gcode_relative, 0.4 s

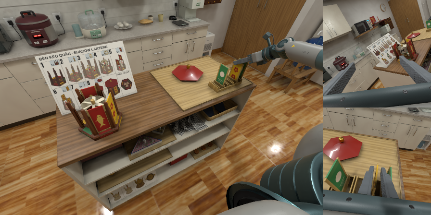R 646 -825 148, 79 0 -62, 1 -100 0, 20. L 464 473 293, 75 -66 -7, -64 -70 -32, 128. Base. Head -28 45. Camera 126 -39 581, 63 -33 -70, -46 -89 0

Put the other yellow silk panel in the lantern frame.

T1 G91 G1 X0.2 Y0.5 Z0.5 A-0.2 B-0.4 C0.0 S0.0
T2 G91 G1 X-0.4 Y0.0 Z0.2
